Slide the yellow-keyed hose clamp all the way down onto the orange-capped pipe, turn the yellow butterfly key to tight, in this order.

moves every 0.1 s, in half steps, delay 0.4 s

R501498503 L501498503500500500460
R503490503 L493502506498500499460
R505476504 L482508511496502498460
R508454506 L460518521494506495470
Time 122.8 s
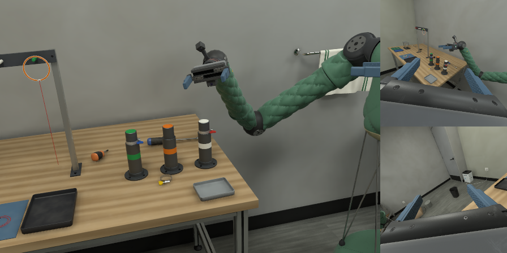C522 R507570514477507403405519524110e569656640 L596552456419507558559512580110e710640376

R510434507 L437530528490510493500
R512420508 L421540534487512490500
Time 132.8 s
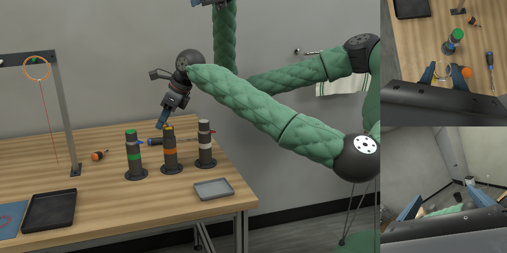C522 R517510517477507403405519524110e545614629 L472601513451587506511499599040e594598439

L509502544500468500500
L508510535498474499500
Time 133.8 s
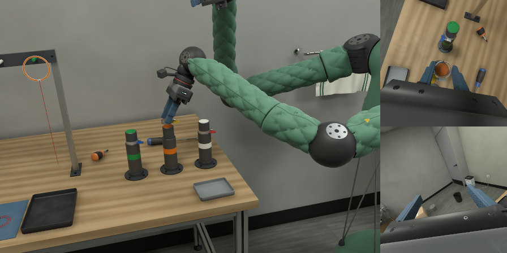C522 R517510517477507403405519524110e544614629 L474605529453587486472500596040e588598455

hold
hold
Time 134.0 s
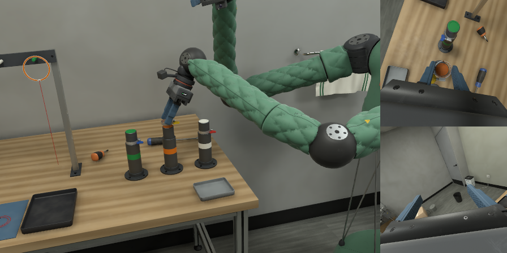C522 R517510517477507403405519524110e544614629 L474606529453587486472500596040e588598455

hold
hold
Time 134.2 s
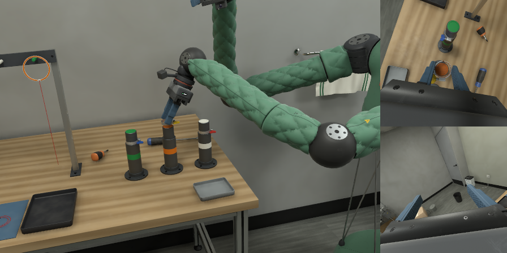C522 R517510517477507403405519524110e544614629 L474606529453587486472500596040e588598455

hold
L505500498
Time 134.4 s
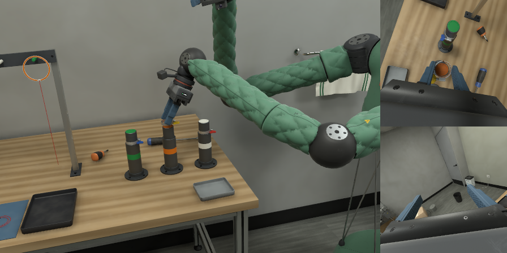C522 R517510517477507403405519524110e544614629 L474606529453587486472500596040e588598455

L506506496
L505510498
L504512500
L504514500
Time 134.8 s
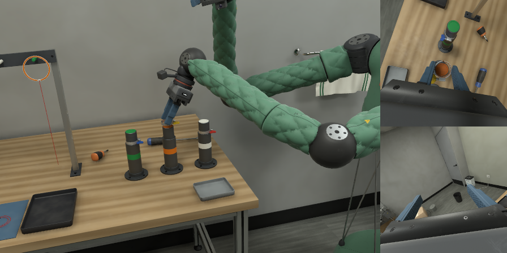C522 R517510517477507403405519524110e544614629 L474606529453587486472500596040e588598455

L503516499
L503522499
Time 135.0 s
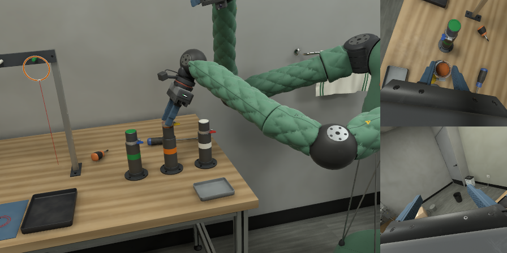C522 R517510517477507403405519524110e544614629 L474607528453587486472500596040e588599454

L503528499
L503528499
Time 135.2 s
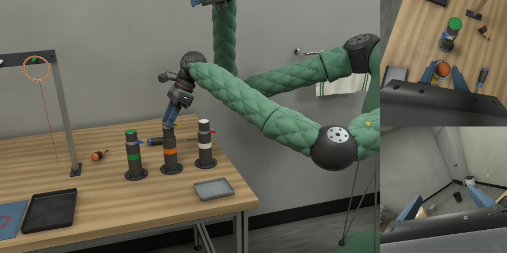C522 R517510517477507403405519524110e544614629 L474609529453587486472500596040e589600454

L503524497
L503518497
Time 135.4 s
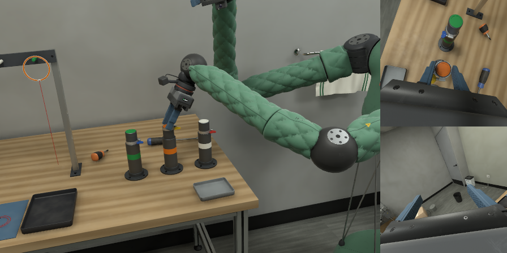C522 R517510517477507403405519524110e544614629 L474612529453587486472500596040e589601454

L503508499
L503502499
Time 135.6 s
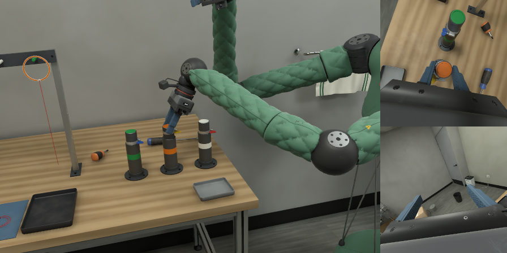C522 R517510517477507403405519524110e544614629 L474615529453587486472500596040e589603454

hold
hold
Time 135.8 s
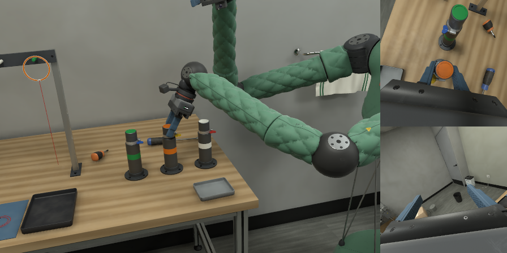C522 R517510517477507403405519524110e544614629 L474618529453587486472500596040e590605454

L503500499500500500515
hold
